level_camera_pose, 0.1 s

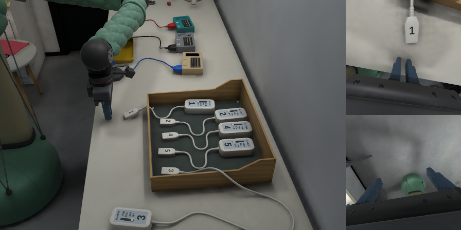R -822 413 477, 0 100 0, -100 0 -8, 110. L -225 702 874, 0 100 0, 8 0 -100, 12. Camera 716, -2 63 77, 100 3 0
R295603369500600500400500492110 L444676469500600500508500400012

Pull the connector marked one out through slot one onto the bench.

L444673469500600500511500401042
